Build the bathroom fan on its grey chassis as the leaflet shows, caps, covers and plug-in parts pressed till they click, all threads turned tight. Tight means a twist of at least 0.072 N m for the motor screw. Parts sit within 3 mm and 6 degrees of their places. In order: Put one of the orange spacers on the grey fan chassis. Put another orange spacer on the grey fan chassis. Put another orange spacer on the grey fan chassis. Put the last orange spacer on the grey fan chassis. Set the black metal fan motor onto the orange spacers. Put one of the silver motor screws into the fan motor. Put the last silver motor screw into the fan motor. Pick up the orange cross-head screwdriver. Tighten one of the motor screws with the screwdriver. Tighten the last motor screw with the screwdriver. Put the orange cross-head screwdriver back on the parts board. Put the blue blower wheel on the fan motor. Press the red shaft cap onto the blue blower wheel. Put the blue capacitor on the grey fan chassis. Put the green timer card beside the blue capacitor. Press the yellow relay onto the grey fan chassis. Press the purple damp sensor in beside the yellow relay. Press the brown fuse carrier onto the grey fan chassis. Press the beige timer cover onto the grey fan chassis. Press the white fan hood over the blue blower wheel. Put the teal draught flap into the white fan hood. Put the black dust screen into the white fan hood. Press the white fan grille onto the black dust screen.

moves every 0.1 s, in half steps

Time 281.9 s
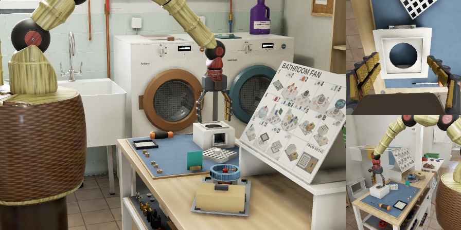C514 R542623738500600500404500471106e467487707

R496512498500500500479
R496518498
R498514499
R498508499
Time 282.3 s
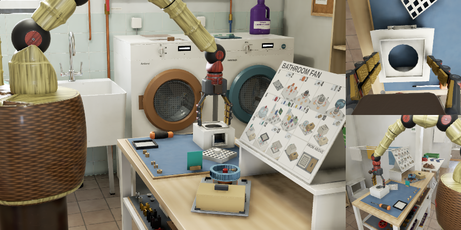C514 R542627738500600500404500471104e468489707

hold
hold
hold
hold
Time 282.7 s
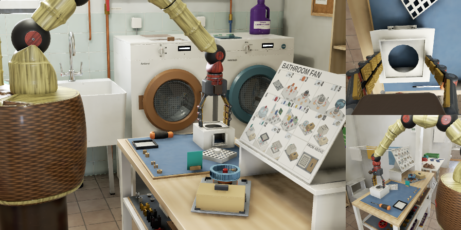C514 R542627738500600500404500471097e468489707

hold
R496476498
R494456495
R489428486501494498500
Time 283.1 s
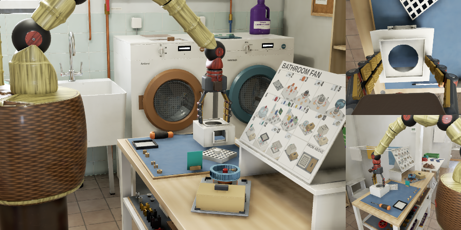C514 R542622737500600500404500471098e466486707

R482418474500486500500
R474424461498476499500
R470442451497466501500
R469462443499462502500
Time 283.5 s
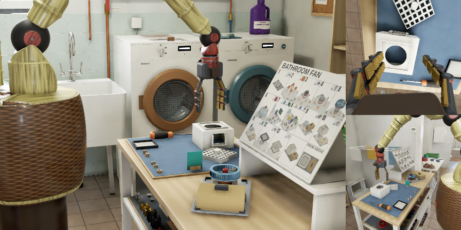C514 R536608728501600500412501452086e460473701

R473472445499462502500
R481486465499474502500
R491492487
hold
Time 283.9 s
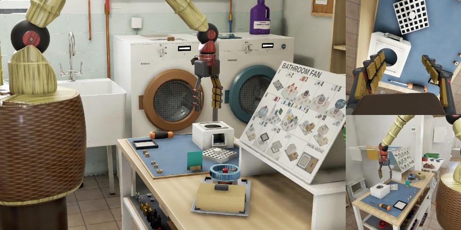C514 R534606722500600501420501440085e457469697

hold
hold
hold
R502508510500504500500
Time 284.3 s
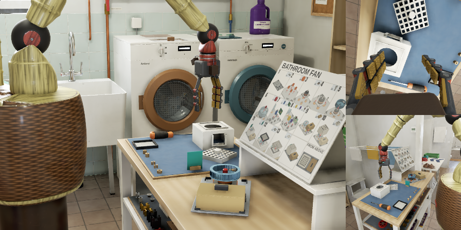C514 R534606722500600500420500440085e457469697

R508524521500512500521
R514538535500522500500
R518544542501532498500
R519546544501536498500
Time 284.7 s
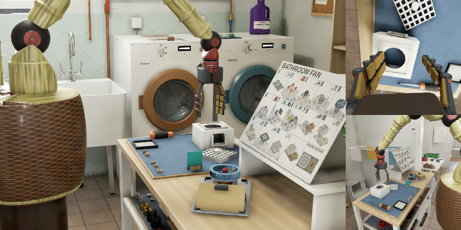C514 R537615730500600500410500455089e461476701

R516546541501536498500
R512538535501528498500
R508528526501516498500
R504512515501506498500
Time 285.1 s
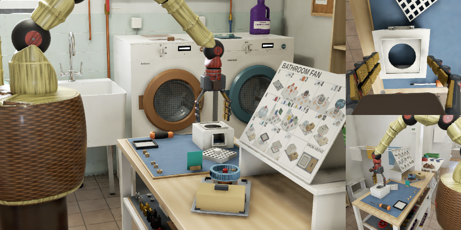C514 R541623737500600500404500471106e466485706

hold
hold
hold
hold
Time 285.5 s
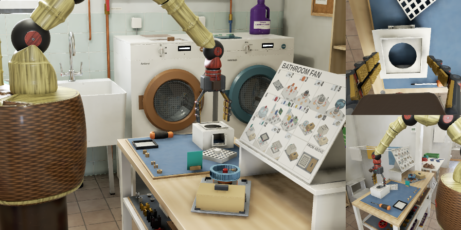C514 R541623737500600500404500471106e466485707

hold
R500506500
R501514498500500500479
R499520497
